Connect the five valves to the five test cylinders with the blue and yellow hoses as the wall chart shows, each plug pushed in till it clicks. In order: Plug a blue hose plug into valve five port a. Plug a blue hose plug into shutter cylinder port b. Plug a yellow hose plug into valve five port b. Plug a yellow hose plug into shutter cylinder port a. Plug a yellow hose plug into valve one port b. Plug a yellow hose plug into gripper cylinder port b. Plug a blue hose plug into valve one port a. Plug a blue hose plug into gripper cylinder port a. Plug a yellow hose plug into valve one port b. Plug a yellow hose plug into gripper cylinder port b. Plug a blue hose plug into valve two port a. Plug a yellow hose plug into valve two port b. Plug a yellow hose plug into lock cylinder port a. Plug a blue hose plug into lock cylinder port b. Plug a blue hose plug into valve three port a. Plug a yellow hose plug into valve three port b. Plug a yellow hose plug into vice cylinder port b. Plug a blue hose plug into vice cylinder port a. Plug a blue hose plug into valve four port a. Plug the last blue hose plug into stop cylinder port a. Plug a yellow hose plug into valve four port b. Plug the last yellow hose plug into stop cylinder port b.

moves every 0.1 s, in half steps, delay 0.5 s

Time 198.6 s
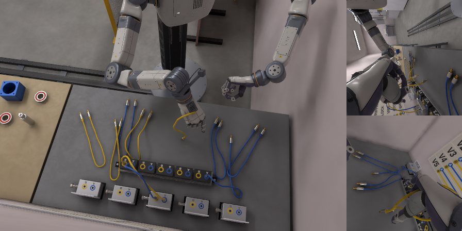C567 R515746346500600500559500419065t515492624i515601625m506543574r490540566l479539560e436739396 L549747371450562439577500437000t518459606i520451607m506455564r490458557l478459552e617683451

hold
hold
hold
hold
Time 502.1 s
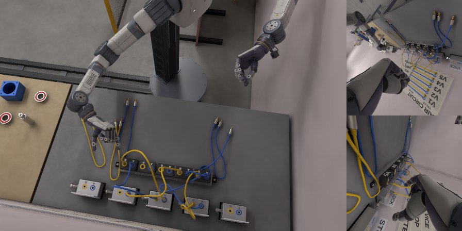C567 R423763323502544410600499502058t515497624i515597625m506544575r490540566l479539560e413761442 L563714372485497401586450489000t514454622i522449626m504451625r487449622l472447609e621691491

R512462539
R507470528e491488520
R505478518
R502488510
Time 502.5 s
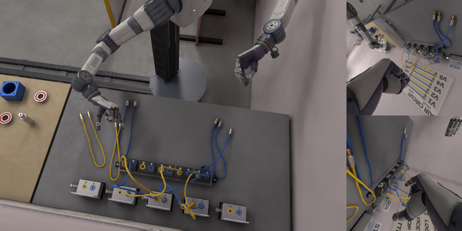C567 R428756345502544410600500502058t515497624i515597625m506544575r490540566l479539560e414762459 L563714372485497401586450489000t514454622i522449626m504451625r487449622l472447609e621691491

hold
hold
hold
hold
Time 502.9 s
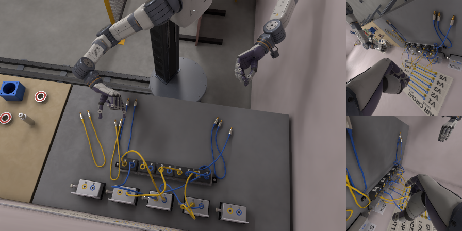C567 R430748354503544410600500503058t515497624i515597625m506544575r490540566l479539560e413760466 L563714372485497401586450489000t514454622i522449626m504451625r487449622l472447609e621691491

B499500500
B493496500
B483489499
B469481498
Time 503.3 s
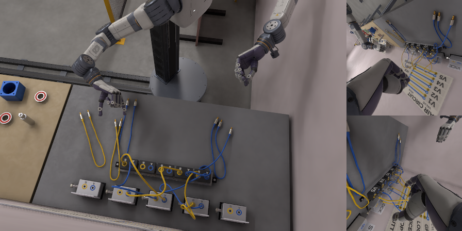C567 R431746356503544410600499503058t515497624i515597625m506544575r490540566l479539560e413760467 L563714372485497401586450489000t514454622i522449626m504451625r487449622l472447609e621691491

B458474498
B450469498
B447467497
B447467497
